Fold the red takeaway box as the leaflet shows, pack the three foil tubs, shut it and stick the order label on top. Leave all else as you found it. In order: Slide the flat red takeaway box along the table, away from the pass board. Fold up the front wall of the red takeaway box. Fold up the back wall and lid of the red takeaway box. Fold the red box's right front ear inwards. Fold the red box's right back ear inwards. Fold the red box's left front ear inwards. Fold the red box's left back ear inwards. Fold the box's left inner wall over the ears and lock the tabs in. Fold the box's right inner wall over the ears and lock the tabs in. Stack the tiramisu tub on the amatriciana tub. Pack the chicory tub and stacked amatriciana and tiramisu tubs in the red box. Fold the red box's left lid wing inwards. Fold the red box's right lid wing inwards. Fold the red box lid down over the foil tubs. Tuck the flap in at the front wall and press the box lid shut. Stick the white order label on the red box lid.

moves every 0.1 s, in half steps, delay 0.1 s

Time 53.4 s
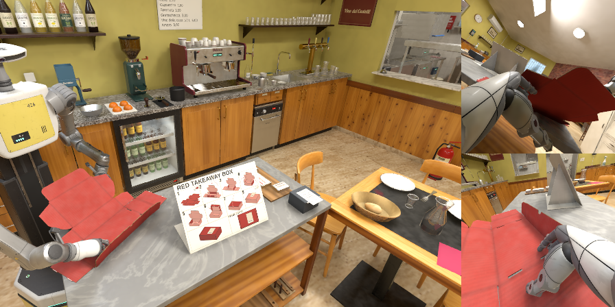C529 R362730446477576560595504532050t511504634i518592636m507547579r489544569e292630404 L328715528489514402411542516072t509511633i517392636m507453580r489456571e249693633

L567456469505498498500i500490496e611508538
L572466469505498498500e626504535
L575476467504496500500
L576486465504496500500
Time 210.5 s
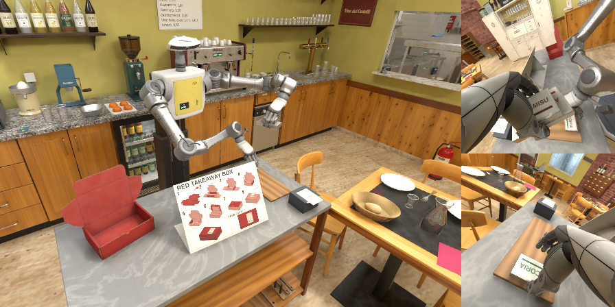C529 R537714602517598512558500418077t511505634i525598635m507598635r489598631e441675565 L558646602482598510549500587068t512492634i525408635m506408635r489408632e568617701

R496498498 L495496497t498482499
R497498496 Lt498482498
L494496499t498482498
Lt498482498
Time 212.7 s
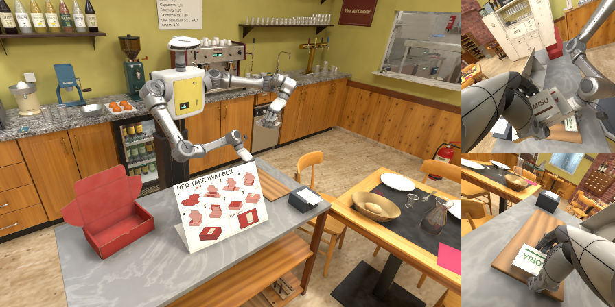C529 R536726601517598512558500418060t512513634i525589635m507589635r489590631e438678567 L557646601482598510549500587068t512492634i525408635m506408635r489408632e568617701

Rt501504500i500495500m500495500r500495500 Lt497482498
Rt500499500i500499500m500495500r500495500 Lt497482498
Rt500504500i500499500m500500499r500495500 Lt497482499
Rt501510500i500497500m500500499 Lt497482499
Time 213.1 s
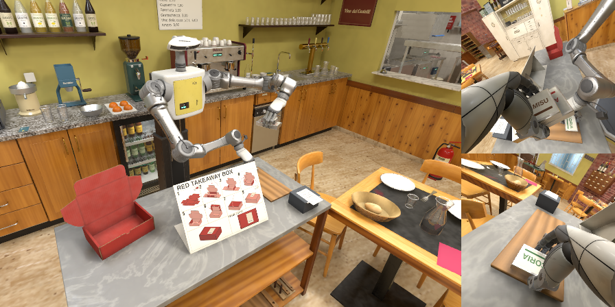C529 R536726601517598512558500418056t513513634i525586635m507585636r489585631e438678567 L557646601482598510549500587068t512492634i525408635m506408635r489408632e568617701

Rt501515498i500494499m500499499r500499500 Lt496482499
Rt501514499m500497500 Lt496482499
Rt501514498i499492499m500495500 Lt496482498r501503499
Rt500512499 Lt496482498
Rt500512498 Lt496482498
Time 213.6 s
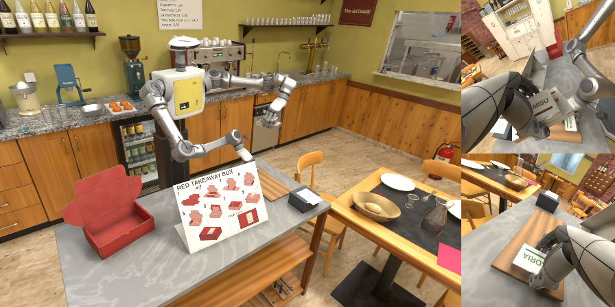C529 R536726601517598512558500418052t513517634i525585635m507585635r489585632e438678567 L557646601482598510549500587068t512492634i525408635m506408635r489408631e568617701

Rt500513498r500498499 Lt496482499m500505500r500503500
R496478498t500513498 Lt496482499
R496444498t500513498 Lt496482499
R496418495500496500500t500513498e512472477 Lt496482498
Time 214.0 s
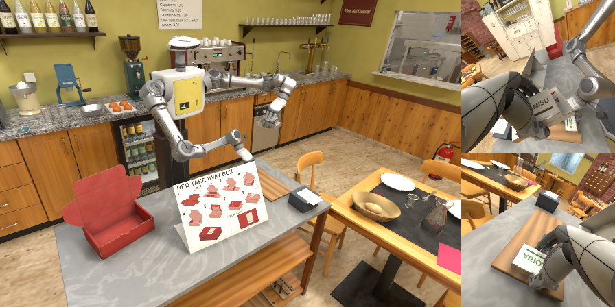C529 R536725601517598512558500418052t513517634i525585635m507585635r489585631e438678567 L557647601482598510549500587068t512492634i525408636m507408636r489408631e568617701

R490408488500490500500t500513498e507462463 Lt496482498
R479412471500482500500t500513498e490458445 Lt496482498
R468424452500472500500t500513498e466456426 Lt496482498
R461434440500464500500t500513498e449452415 Lt496482498
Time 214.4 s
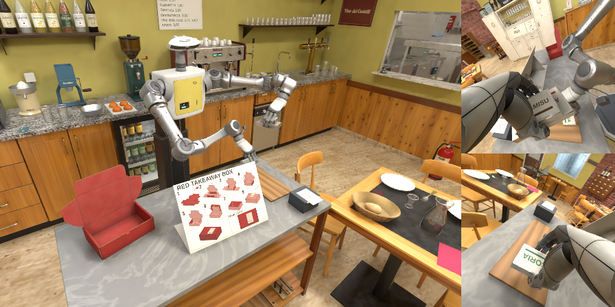C529 R534707598516598513563500423052t513517634i525585635m507585635r489585631e438671559 L557646602482598510549500587068t512492634i525408636m507408636r489408631e568617701

R457438435500460500500t500513498e441446414 Lt496482498
R458440436500460500500t500513498e437442421 Lt496482499
R458442438502462501500t500513498e434436426 Lt496482499
R458440438502462501500t500513498e432430431 Lt496482499
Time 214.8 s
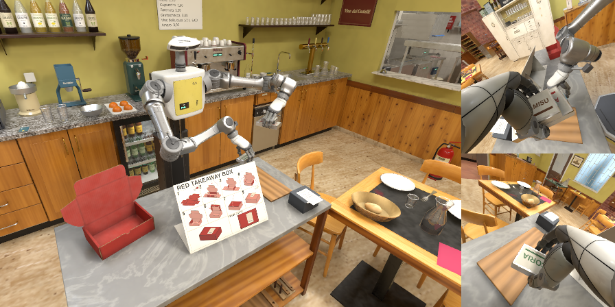C529 R526695585512598517582499443052t513517634i525585635m507585635r489585631e426661542 L557646601482598510549500587068t512492634i525408636m507408636r489408631e568617701

R458440436500460500500t500513498r500499500e431426438 Lt496482498
R458440436500460500500t500513498e433422446 Lt496482498
R458440436500462500500t500513498e437416452 Lt496482498
R458442436502462501500t499513499 Lt496482499
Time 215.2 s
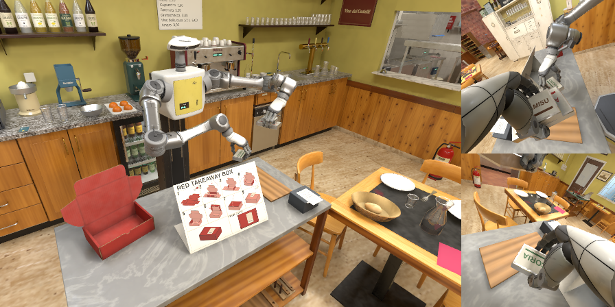C529 R517682572507598519595500469052t513517634i525585635m507585635r489585631e411645529 L557646601482598510549500587068t512492634i525408636m507408636r489408631e568617701

R458440436502462501500t499513499 Lt496482499
R458440436500462500500t499513499 L497496501t496482499
R460440437500462500500t499513498 Lt496482498
R460442437502462501500t499513498 Lt496482498
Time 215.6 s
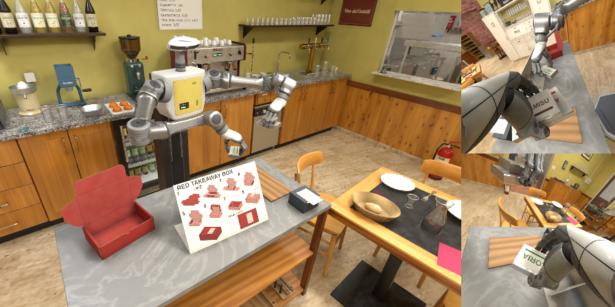C529 R508670559501598520600500497052t513517634i525585635m507585635r489585631e398627522 L557646601482598510549500587068t512492634i525408636m507408636r489408631e568617701

R460440437502462501500t499513498 Lt496482498
R460440437500462500500t499513498 Lt496482499
R460440437500462500500t499513498 Lt496482499
R459440439500460500500t499513498 Lt496482499
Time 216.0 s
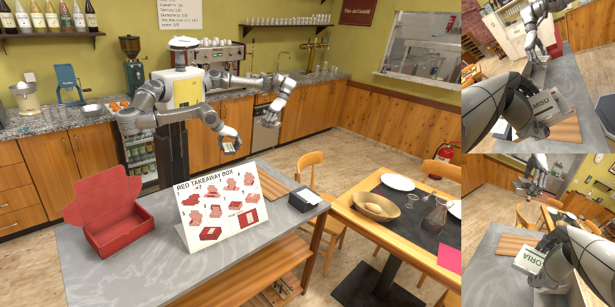C529 R499659546495598520597500525052t513517634i525585635m507585635r489585631e390615520 L557646601482598510549500587068t512492634i525408636m507408636r489408631e568617701

R459440439502460501500t499513498 Lt496482498
R468454452502470501500t499513498 Lt496482498
R485476477501484503500t499513498 Lt496482498
Rt499513498i500493500m500496499 Lt496482499
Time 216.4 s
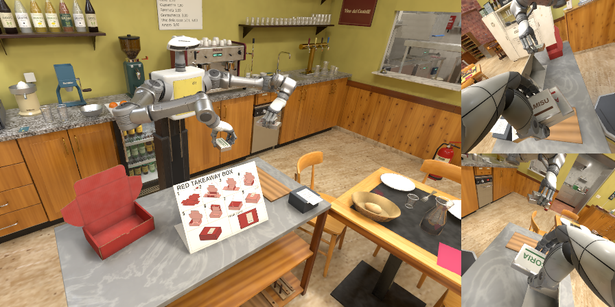C529 R491647534491598518587499550052t513517634i525585635m507585635r489585631e389610520 L557646601482598510549500587068t512492634i525408636m507408636r489408631e568617701

R499498502499500502500t499513498 Lt496482499m500506499
Rt499513498 Lt496482499
Rt499513498 Lt496482498 B500499500
Rt499513498 Lt496482498m500505499 B499494500
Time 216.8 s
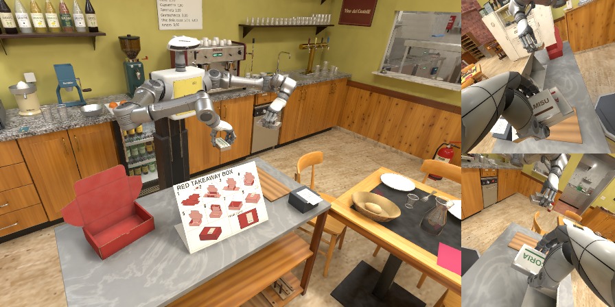C529 R491646533489598518586500552052t513517634i525585636m507585635r489585631e390610520 L557647601482598510549500587068t512492634i525408636m507408635r489408631e568617701

Rt499513498 Lt496482498 B497488500
Rt498513498 Lt496482498 B495481500
Rt498513498 Lt496482498 B494475500
Rt498513498 Lt496482498 B493469500
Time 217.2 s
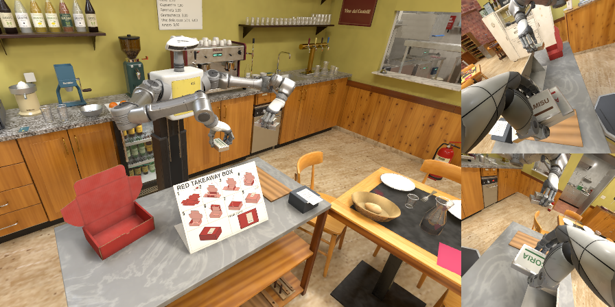C529 R488647531489598518586500552052t513517634i525585636m507585635r489585631e386610517 L554647599482598510549500587068t512492634i525408636m507408635r489408631e564617699

Rt498513498 Lt496482498 B492464500
Rt498513498 Lt496482499 B490458500
Rt498513498 Lt496482499 B489453501
Rt498513498 Lt496482499 B488448501
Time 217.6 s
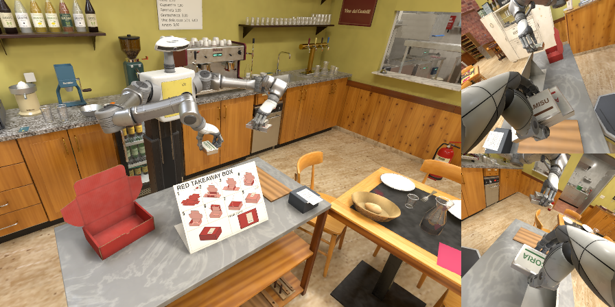C529 R474647522489598518586500551052t513517634i525585636m507585635r489585631e373610509 L540647590482598510549500587068t512492634i525408636m507408635r489408631e550617690

Rt498513498 Lt496482498 B487443500
Rt498513498 Lt496482498 B486440500
Rt498513498 Lt496482498 B485436500
Rt498513498 Lt496482498 B485433500
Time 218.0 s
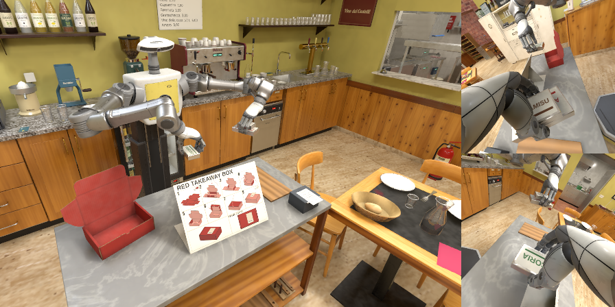C529 R454646509489598518586500552052t513517634i525585636m507585635r489585631e353610495 L520646577482598510549500587068t512492634i525408636m507408635r489408631e530617677

Rt498513498 Lt496482499 B484431500
Rt498513498 Lt496482499 B484430500
Rt498513498 Lt496482499 B483428500
Rt498513498 Lt496482498 B483428500
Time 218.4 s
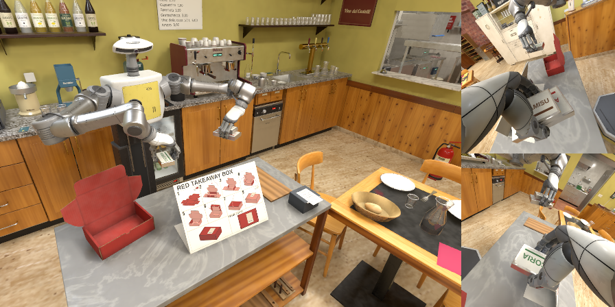C529 R429647492489598518586500552052t513517634i525585636m507585635r489585631e328610479 L495647561482598510549500587068t512492634i525408636m507408635r489408631e505617661

Rt498513498 Lt496482498 B483428500
Rt498513498 Lt496482498 B484428500
Rt498513498 Lt496482498 B484429501
Rt498513498 Lt496482498 B484431501
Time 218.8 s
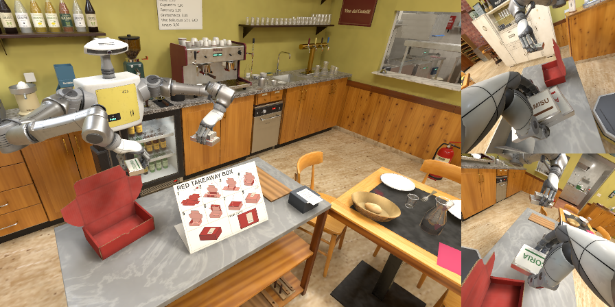C529 R402646475489598518586500552052t513517634i525585636m507585635r489585631e301610462 L468646544482598510549500587068t512492634i525408636m507408635r489408631e478617643

Rt498513498 Lt496482499 B484434500
Rt498513498 Lt496482499 B485436500
Rt498513498 Lt496482499 B486440500
Rt498513498 Lt496482498 B487444500
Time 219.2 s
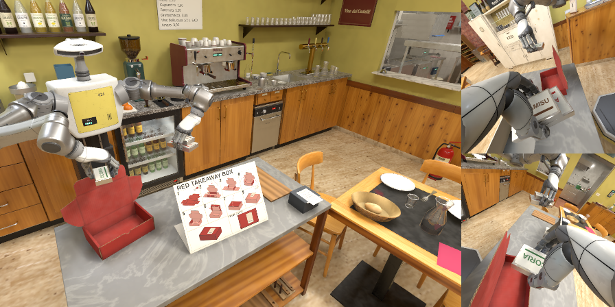C529 R377647459489598518586500552052t513517634i525585636m507585635r489585631e276610446 L443646527482598510548500587068t512492634i525408636m507408635r489408631e453617628

Rt498513498 Lt496482498 B488448500
Rt498513498 Lt496482498 B489452500
Rt498513498m500495499 Lt496482498 B490458500
Rt498513498 Lt496482498r499503500 B492463500
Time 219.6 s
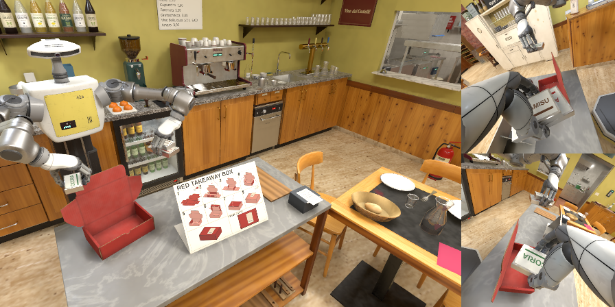C529 R357647446489598518586500552052t513517634i525585636m507585635r489585631e257610433 L423646515482598510548500587068t512492634i525408636m507408635r489408631e433617615

Rt497513498 Lt496482499 B493469500
Rt497513498 Lt496482499 B494475500
Rt497513498 Lt496482499r500503500 B495481500
Rt497513498 Lt496482498 B497487500
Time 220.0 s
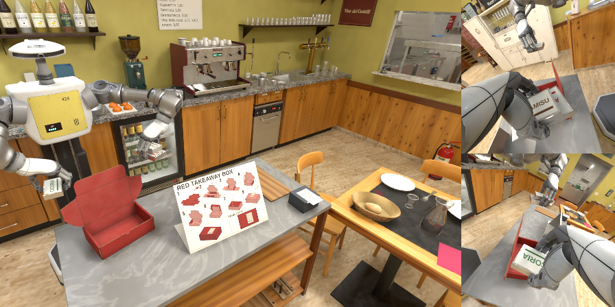C529 R345647438489598518586500552052t513517634i525585636m507585635r489585631e245610425 L411646507482598510548500587068t512492634i525408636m507408635r489408631e422617607

Rt497513498 Lt495482498
Rt497513498 Lt495482498
Rt497513498 Lt495482498
Rt497513498 Lt495482498
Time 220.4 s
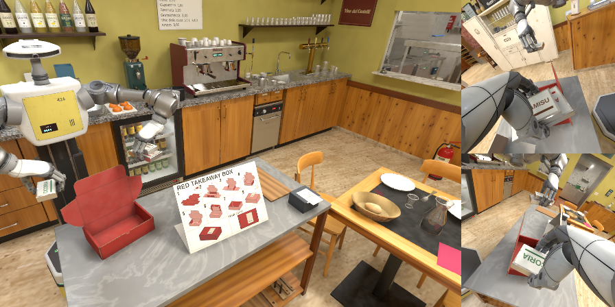C529 R342647436489598518586500552052t513517634i525585636m507585635r489585631e242610423 L408646505482598510548500587068t512492634i525408636m507408635r489408631e419617605

Rt497513498 Lt495482498
Rt497513498 L496494500500500500500t495482498
Rt497513498 Lt495482498
Rt497513498 Lt495482498
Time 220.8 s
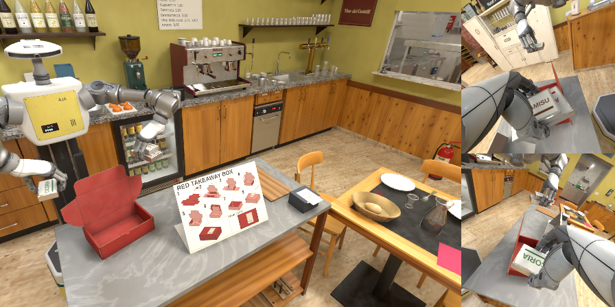C529 R343647437489598518586500552052t513517634i525585636m507585635r489585631e242610423 L409646505482598510548500587068t512492634i525408636m507408635r489408631e419617605

Rt497513498 L498498504t495482499
Rt497513498 Lt495482499
R498498504t497513498 Lt495482498
R517522511500494500500t497513498 Lt495481498
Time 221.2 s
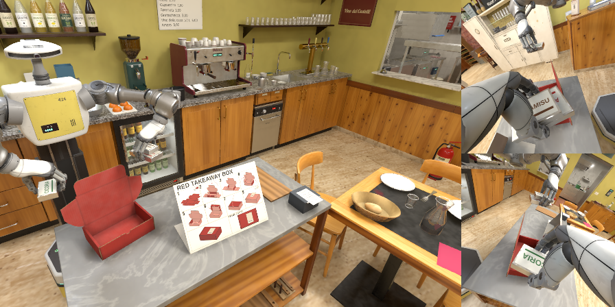C529 R343647437489598518586500552052t513517634i525585636m507585635r489585631e242610423 L409647505482598510548500587068t512492634i525408636m507408635r489408631e419617605

R545556521500488500500t497513498 Lt495481498
R566578529500482500500t497513498 L500496500t495482498
R571582532498482499500t497513498 Lt495482498
R569582535498482499500t497513498 Lt495482498
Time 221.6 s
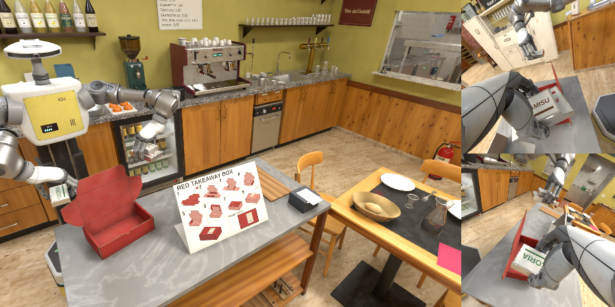C529 R351657440487598517581500558052t513517634i525585636m507585635r489585631e252617424 L409646505482598510548500588068t512492634i525408636m507408635r489408631e419617605

R566582534498482499500t497513498e589544528 Lt495482498
R561584534499482497500t497513498e586546533 Lt495482498
R555586533499486497500t497513498e578546536 L496496503t495482498
R543592535498490499500t497513498e565550535 Lt495482498
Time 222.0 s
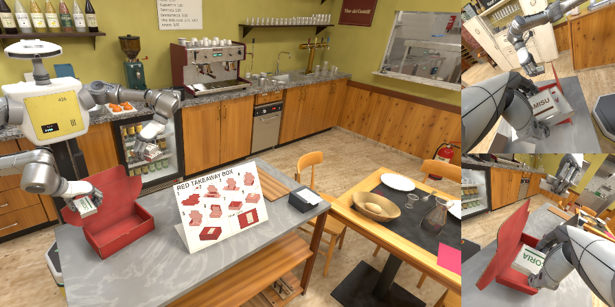C529 R366675446485598516573500569052t513517634i525585636m507585635r489585631e270626429 L409646505482598510548500587068t512492633i525408636m507408635r489408631e419617605

R529598535498492499500t497513498i499493499e550554534 Lt495482498
R515602537t497513498e531556532 Lt495482498
R502602535t497513498e519556528 Lt495482498r501503500
R496572525t497513498i500493499 Lt495482498
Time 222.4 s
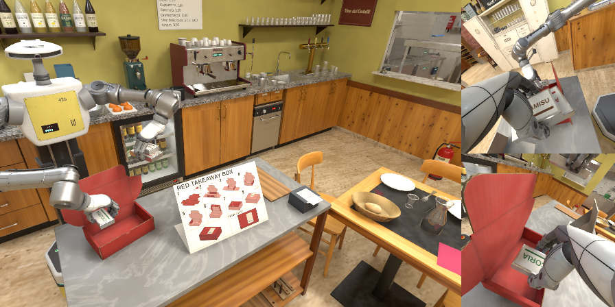C529 R374697454484598515568500573052t513517634i525584636m507585635r489585631e280637436 L409647506482598510548500587068t512492633i525408636m507408635r489408631e419617605

R496530512t497513498 Lt495482499
Rt497513498 Lt495482499
Rt497513498 Lt495482498
Rt497513498 Lt495481498
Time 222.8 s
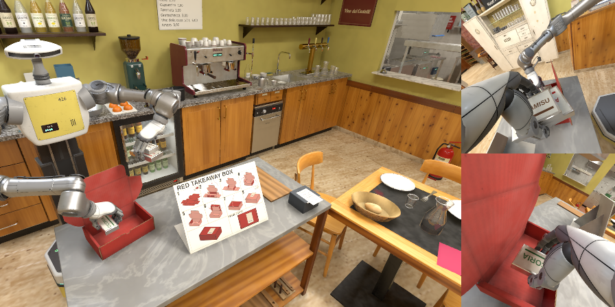C529 R374706457484598514568500573052t513517634i525584636m507585635r489585631e281643438 L409647506482598510548500587068t512492634i525409636m507408635r490408631e419617606

R494524504t497513498 Lt495482498
R489560508t497513498 Lt495482498
R489582508t496513498 Lt495482498
R494584504t496513498 Lt495482498
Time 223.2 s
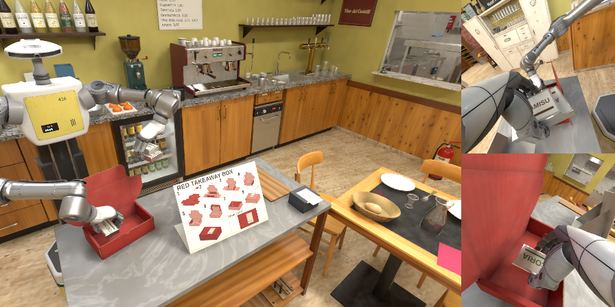C529 R373715458484598514568500573052t513516634i525584636m507585635r489585631e281646439 L409646506482598510548500587068t512492633i525408636m507408635r490408631e419617605

R497568501t496513498 Lt495482498
R496546503t496513498 Lt495482498
R496524503t496513498 Lt495482498
Rt496513498 Lt495482498
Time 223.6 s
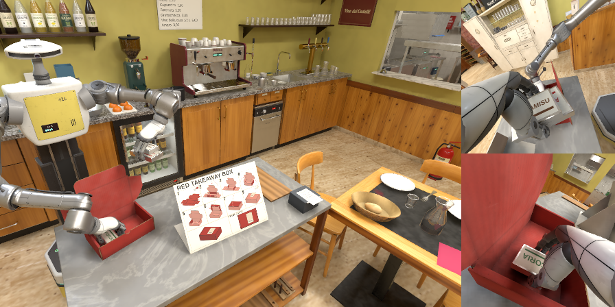C529 R373728458484598515568500573052t513516634i525584636m507585635r489585631e283654444 L409647506482598510548500587068t512492633i525408636m507408635r490408631e419617605

Rt496513498r500499501 Lt495482498
Rt496513498m499496499 Lt495482498i500509499
R498500499t497512498i499494499r500499500 Lt495482499
Rt498505500i500497500m500498500 Lt495482499r499503500
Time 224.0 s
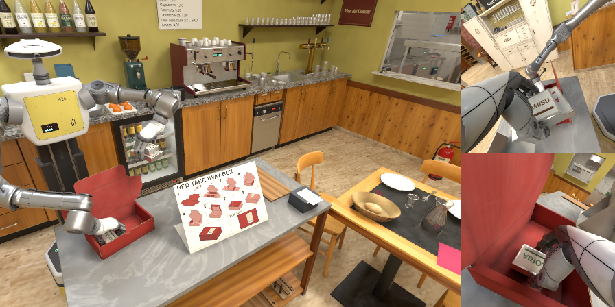C529 R373729458485598514568500573052t513516634i525584635m507584635r489585632e283654445 L409647506482598510548500587068t512492633i526409635m507408635r490408631e419617605

Rt500499500i500501500m501500500r500500499 Lt495481499i500508500
Rm500501500r500501500 Lt495481498
Ri500501500m500501500r500502500 Lt495481498
Rt500499500i500501500m500501500r500502500 Lt495481498
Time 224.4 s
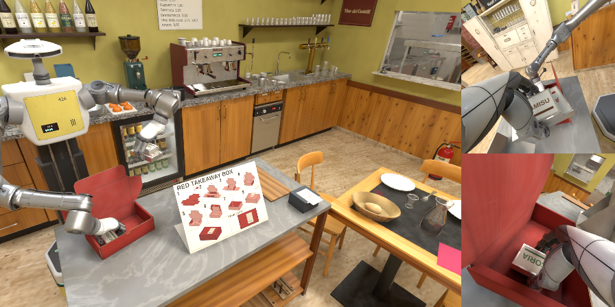C529 R373729458485598514568500573055t513514634i525586635m507586635r489586631e283654445 L409647506482598510548500587068t512492634i526408635m507408635r489408631e419617605

Ri500502500m500502500r500503500 Lt495482498
Rt499495500i500506500m500506500r500505500 Lt495482498r500503500
Rt499494500i500507500m500507500r500507500 Lt495482498
Lt495482499
Rt500498500 Lt495482499
